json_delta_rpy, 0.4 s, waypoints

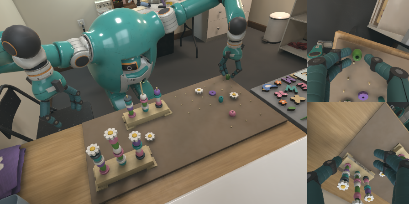R 401 -382 215, -1 1 -100, -54 84 1, 60, tips 0 -39 145, 12 38 147, -12 38 146. L 432 356 46, 0 0 -100, 100 5 0, 23, tips 0 21 146, 12 -20 147, -12 -20 147. Base. Camera 909 -345 581, -67 35 -65, 55 83 -12

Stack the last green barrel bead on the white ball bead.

{"right": {"grip": 0.48, "thumb": {"thumb_x": 0.0, "thumb_y": -0.2, "thumb_z": 0.0}, "index": {"index_x": 0.0, "index_y": 0.4, "index_z": 0.0}, "middle": {"middle_x": 0.0, "middle_y": 0.2, "middle_z": 0.8}}, "left": {"position": {"x": 0.3, "y": -0.3, "z": -13.0}, "rotation": {"roll": 0.0, "pitch": -0.1, "yaw": 0.0}, "grip": 0.00, "thumb": {"thumb_x": 0.0, "thumb_y": -6.8, "thumb_z": 0.0}, "index": {"index_x": 0.0, "index_y": 7.7, "index_z": 0.1}, "middle": {"middle_x": 0.0, "middle_y": 6.6, "middle_z": -0.8}}, "base": {"forward": -0.1, "left": 0.3, "turn_left": 0.0}}
